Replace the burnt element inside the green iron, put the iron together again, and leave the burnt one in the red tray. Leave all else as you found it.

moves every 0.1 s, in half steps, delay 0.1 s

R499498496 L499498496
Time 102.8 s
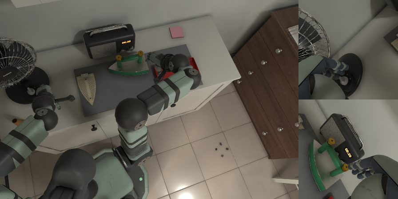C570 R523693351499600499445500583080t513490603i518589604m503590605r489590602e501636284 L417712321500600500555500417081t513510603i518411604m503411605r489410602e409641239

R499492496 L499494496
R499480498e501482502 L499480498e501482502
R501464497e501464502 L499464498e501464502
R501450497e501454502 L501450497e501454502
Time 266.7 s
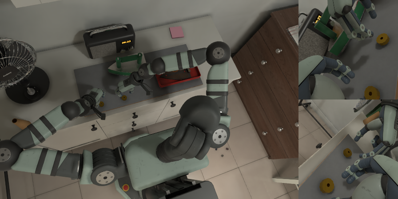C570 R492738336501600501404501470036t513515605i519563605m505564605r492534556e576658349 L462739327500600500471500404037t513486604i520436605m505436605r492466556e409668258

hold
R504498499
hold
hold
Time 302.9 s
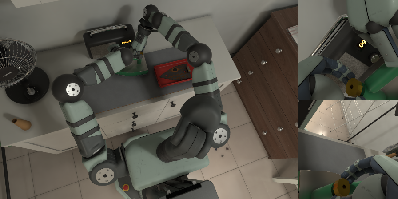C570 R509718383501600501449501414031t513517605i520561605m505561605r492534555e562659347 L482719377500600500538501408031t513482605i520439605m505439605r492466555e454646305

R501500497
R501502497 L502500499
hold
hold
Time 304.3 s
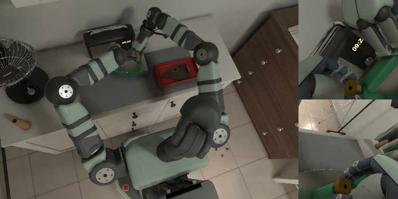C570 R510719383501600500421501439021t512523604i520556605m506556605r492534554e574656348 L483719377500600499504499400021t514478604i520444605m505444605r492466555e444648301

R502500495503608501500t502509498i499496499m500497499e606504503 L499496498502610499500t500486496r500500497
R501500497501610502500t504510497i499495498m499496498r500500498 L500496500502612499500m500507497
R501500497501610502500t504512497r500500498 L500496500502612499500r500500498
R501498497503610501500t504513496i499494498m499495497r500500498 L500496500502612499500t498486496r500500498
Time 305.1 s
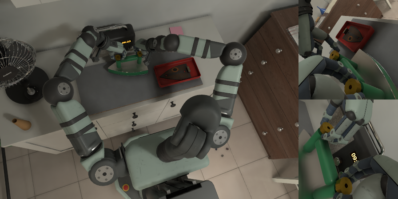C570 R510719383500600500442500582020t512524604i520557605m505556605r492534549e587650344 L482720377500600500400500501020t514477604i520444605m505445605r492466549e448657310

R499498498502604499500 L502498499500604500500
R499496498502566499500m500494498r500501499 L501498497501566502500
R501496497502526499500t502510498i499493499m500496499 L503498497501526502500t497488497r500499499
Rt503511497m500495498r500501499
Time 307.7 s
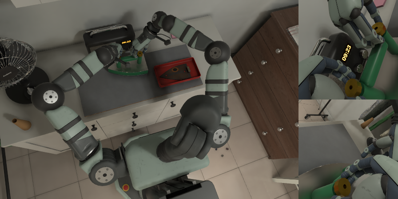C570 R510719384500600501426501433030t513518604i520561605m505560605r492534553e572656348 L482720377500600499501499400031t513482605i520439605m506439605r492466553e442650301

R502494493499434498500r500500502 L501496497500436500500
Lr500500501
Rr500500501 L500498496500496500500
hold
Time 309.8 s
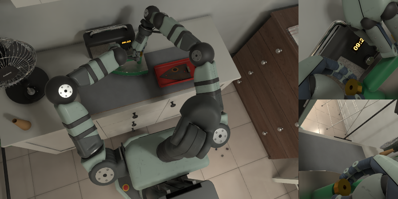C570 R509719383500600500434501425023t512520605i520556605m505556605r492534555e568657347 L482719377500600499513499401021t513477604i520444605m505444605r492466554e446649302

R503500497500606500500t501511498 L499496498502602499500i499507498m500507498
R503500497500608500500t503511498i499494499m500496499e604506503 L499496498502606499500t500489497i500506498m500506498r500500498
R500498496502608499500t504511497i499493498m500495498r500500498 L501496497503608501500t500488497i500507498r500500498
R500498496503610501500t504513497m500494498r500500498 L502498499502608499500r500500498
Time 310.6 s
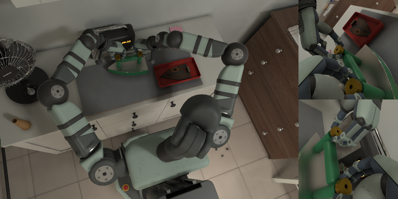C570 R510719383500600500426500567019t512524604i520556606m505556605r492534550e591652345 L482719377500600500401500484020t514477604i521444605m505445605r492466549e444657307

R500498496502610499500 L501500497500606500500
R500498496502602499500 L500500496500598500500
R499498498502566499500t503512497i498490497r500501499 L500500494501564502500i498507498r499499499
R501498497502526499500 L500498494501526502500
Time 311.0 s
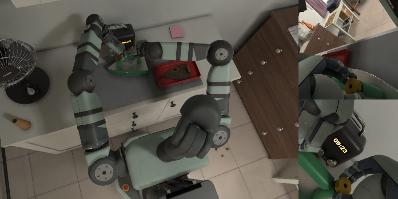C570 R510719383500600500484500599019t513524604i520556606m506555605r492535548e573647342 L482719377500600500412500548020t513476604i521443605m505444605r492465548e461664318

R501496497t502511498i499492498m499494498r500501499
Rt501509498i499493498m499496498
Rt501511497
Rt501509497
hold
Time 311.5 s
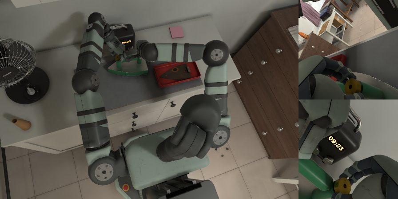C570 R510719383500600501486500599020t514523604i521556606m505555605r492536547e572646342 L482719377500600500413500550020t513476604i520443605m505444605r491464547e462664318

R500496496 L500498494
Rm500497499
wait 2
R500496496500496500500t500505499i499496499m500498499 L500498494500494500500t500494499i500504500m500504499
R499496496500484500500t500499500i500499500m500499500 L500498494500482500500t500499500i500500501m500501500
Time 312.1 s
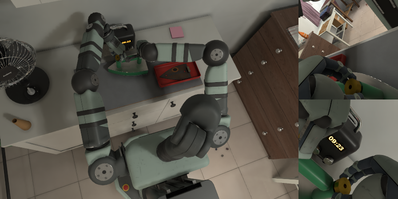C570 R510719383500600500485500599020t514523604i521556606m505555605r492536547e572646342 L482719377500600500413500549020t513476604i520443605m505444605r491464547e461663318

R499498496500448500500i500501500m500501500 L500498496500446500500t500501500i500499500m500499500
R499498496497412499500t500499500 L500498496500410500500
R500500496497394499500t500499500i500501500m500501500 L500496496500394500500i500499499m500499499
R499500498498390501500i500501500m500501500 L500496496500392500500t501501500i500498500m500499500e406496444
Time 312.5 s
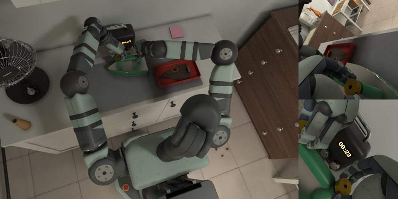C570 R510718383501600500444501583023t514521604i521558606m504557605r492536547e588649344 L482719377500600500400500504024t512478604i520442605m505442606r491464547e446657308

R499500498500390500500t500496500i500504500m500503500 L501496497500390500500t501503500i500496500m500497500
R499498498500388500500t500497500i500503500m500503499 L499498498500390500500i500498500
R499498498500388500500 L500498500500390500500m500498500
R500498500500390500500t499499500r500499504 L500498500500388500500t500502500r500501504
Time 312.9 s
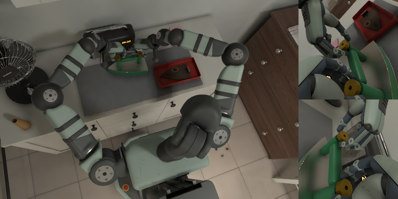C570 R510718383501600500401501517029t514519604i521561606m504560605r492536547e592654346 L482719376500600499428500431029t513481604i520439605m505439605r491464547e434656299

R502500499498392501500m501501500 L500498500500390500500
R501498497498390501500r500499504 L502500499500390500500r500500505
R499498496500390500500i499500499r500499504 L502500499500388500500i500499500r501501505e579474541
R499496496499396498500r500499504 L502498499501396502500
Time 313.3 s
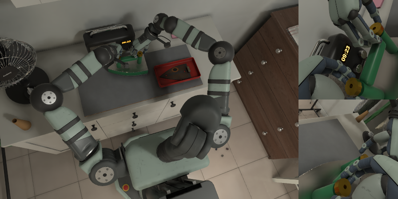C570 R510719383500600501419500441030t513518604i521561606m505561605r492535551e572656348 L482719376500600499500499400031t513482604i520440605m505439605r491465552e444650302

R500496496499434498500m500500501 L501498497501434502500
L501498497r500500501
R502498495500498500500
L501498497500500500500
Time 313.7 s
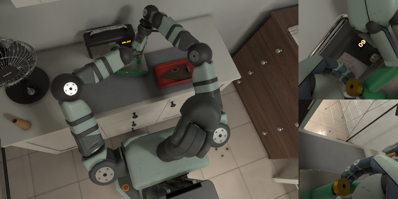C570 R510719383500600501448501414030t513518604i520561605m505561605r492534555e563659347 L482719377500600500538500408031t513482604i520439605m505439605r492466555e452648306

Rt500501500m500498499 Lt500498500i500501500m500502500
Rt500504500i500496500m500494499 Lt500495500i500504500m500505500
Rm500495500 Lm500505500
R501498497500502500500t500504500m500496500 L501500497500502500500t500496500i500504500m501505500
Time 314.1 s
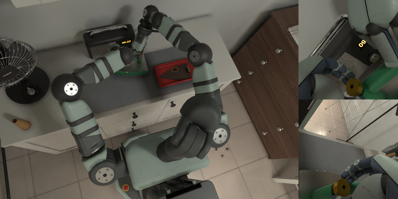C570 R509719383500600501448501414026t513520604i520559605m505558605r492534555e563659347 L482719377500600500538500408026t513480604i520441605m505442606r492466555e452648306

R500498496t500499500i500496500m500496500 Lt500496500i500504500m501504500
R500498496500504500500 L499500498500504500500t500499500i499500500m500502499
R500500496500514500500i500496500m500501500 L501500497500514500500t500493498i499502499m500504498r500500499
R501500497500550500500t500505499i500501500m500499499 L501500497500550500500t501488496i499504498m499506497r500500497
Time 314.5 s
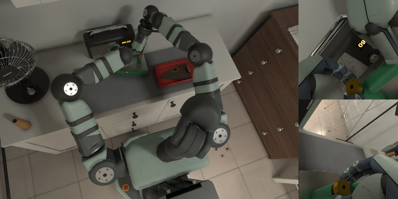C570 R509718383500600500446501416024t513519604i520555605m505555605r492534555e564658347 L482719377500600500536500407022t513478605i520442605m505444606r492466555e451649305

R503500497501588502500t501511498i500499500m500497499r500500499 L501498497500588500500t501486496i500506499
R503500497503608501500t501510498r500500498 L501496497502606499500i500506499m500507497e412538465
R503500497502610499500t502507499e606504503 L501496497502612499500m500507498r500500498
R502498495500610500500t503508499i499497499m500496499r500500498 L501498497502612499500t500488497r500500498
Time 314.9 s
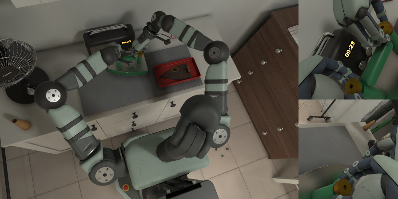C570 R509719383501600501406501465021t511521604i520556605m505555605r492534554e586655348 L482719377500600499474499403020t513476604i520443605m505444605r492466552e435655299

R502500495501610502500t503509498r500500498 L501498497502612499500r500500498
R502500495501612502500t503510498i499496499m500495498r500500498 L501498497502612499500
R502500495501610502500t504511497i499495498m500494497r500500498 L503498497500610500500r500500498
R500500496502610499500t504512497i499493498m499493497r500500498e456474491 L502500495500610500500
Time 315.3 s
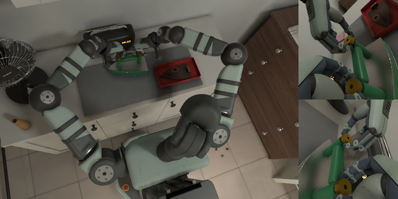C570 R510719383500600500410500544020t512523604i520556605m505555605r492534551e594653346 L482719377500600500412500452020t513476604i520443605m505445605r492466550e439657303

R500498496502612499500r500500498 L502500495502612499500
R500498494502610499500r500500498 L500500496502612499500r500499499
R498498494503604501500r500501498 L500500496500604500500
R499498496503568501500 L502498493498568501500
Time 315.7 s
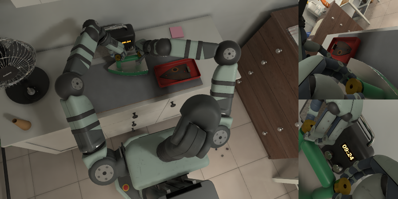C570 R510719383500600500468500595020t513523604i520557605m505555605r492534549e575647342 L482719377501600501405500531020t513476604i520443605m505445605r492466548e459662316

R499496496502526499500 Lr500499499
hold
Rt501511497r500501499
hold
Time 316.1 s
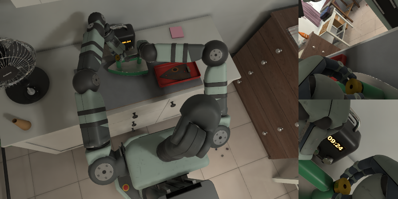C570 R510719383500600501488499599020t513523604i519556605m504554605r492536547e571646341 L482719377500600500413500550020t513476604i520444605m504445605r492464547e462664318

hold
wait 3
R499496496500494500500t501506499i500496499m500497499 L500500494500494500500t500493499i500503500m500503499
R499496496500482500500t501500500i500500501m500499500 L500500494500482500500t500499500i500501500m500501500
R499498496498448501500t500499500i500501500m500501500 L500500494500448500500t500501500i500499500m500499500
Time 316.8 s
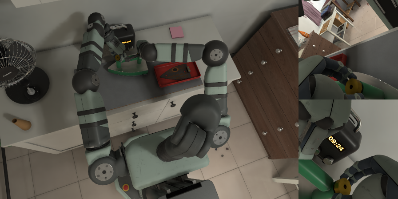C570 R510719383500600501482499598021t513522604i520557605m504555605r492536547e573646342 L482719377500600500411500545021t513477605i520443605m504444605r492464547e461663317

R499500496497412499500 L500500496500414500500
R500500496499394498500t499499500i500501500m500501500 L500498496500398500500t501500500i500498500m500499500
R499500496500390500500i500502500 L500496496500398500500t501500500i500498500m500499500
R499500498498388501500t500497500i500503500m500502500 L499496496500396500500t501503500i500496500m500496500e419506449
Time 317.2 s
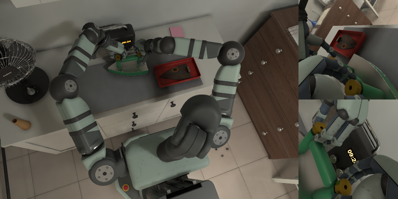C570 R509719383501600500423500564024t513521604i520558606m504557605r492536547e591651344 L482719377500600500402500479025t513479605i520442605m504443606r492464547e442657306

R500500500500388500500m500502499 L499496498500396500500i500498500
R500500500500388500500i500501500m500502499 L497498499500396500500
R499498498500390500500t500499500m500502500r500499502 L500498500500396500500r500501502
R501498497500390500500m501502500r500499504 L500498500500394500500r500501504e513484501
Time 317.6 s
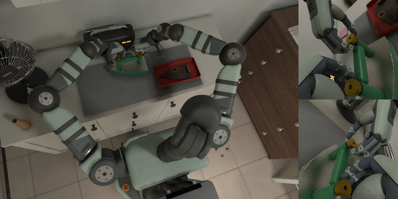C570 R509719383500600501401501488029t513518604i520560605m504559605r492536547e589655347 L482719376500600499445499417030t513482605i520439605m504439606r492465548e433657298

R500498496500390500500r500499504 L502498499500396500500t500501500m501500500r500501505
R500498496497388499500i500501500m501501500r500499505 L502500499500396500500r500501505
R500496496499396498500r500499504 L502500499500402500500r500501504
R500496496499434498500r500499504 L499498498501438502500
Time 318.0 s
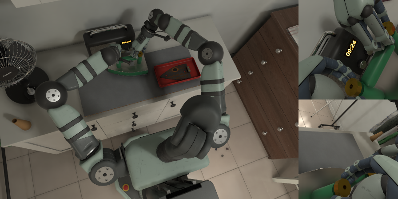C570 R509719383500600501439501421030t513518604i520561605m505561605r492534553e566658347 L482719377500600499515499401031t513483605i520439605m505439606r492466554e445651303

L501498497501476502500
R502498495500496500500 Lr500500501
hold
R501498497
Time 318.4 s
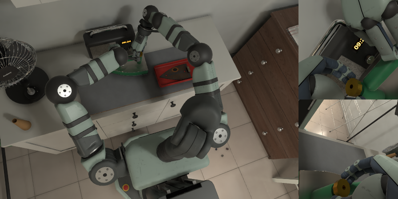C570 R509718383500600501449501414030t513518604i520561605m505561605r492534555e563659347 L482719377500600500526500403031t513483605i520439605m505439606r492467555e448650305

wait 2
R501500497 L502500499
R504502499
hold
R501500497 L500498500
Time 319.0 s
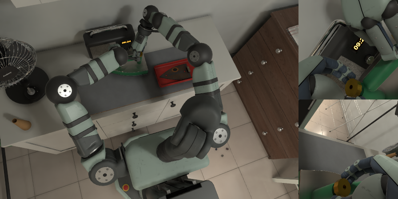C570 R510719383500600501448501414030t513518604i520561605m505561605r492534555e563659347 L482719377500600500526500403031t513483605i520439605m505439606r492467555e448650305

hold
hold
R501498497500502500500t500503500i500496500m500497500 Lt500496500i500503501m500504500
Rt500505500i500495500m500496500 Lt500494500i500504501m500506500
Ri500495500 Li500505500m500506500
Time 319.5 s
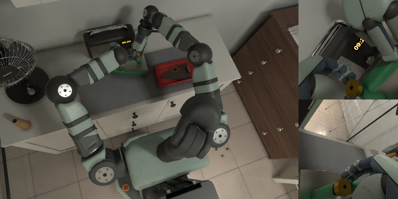C570 R510719383500600500448501415027t513519604i520559605m505559605r492534555e563659347 L482719377500600500526500403028t513481605i520441606m505441606r492467555e448650305

R500498496500502500500t500504500i500495500m500496500 L501498497500502500500t499499499m500502499
R500498496500504500500t500499500i500498500m500496501 L501498497500504500500t500495499i499503499m500502499
R501498497500514500500t500504499i500498499m500499500 L501498497502514499500t501490498i499505499m500504498r500500498e482512498
R501500497500550500500t500510498i499496499m500498499r500500498 L501498497502548499500t501487497i499506498m500505498
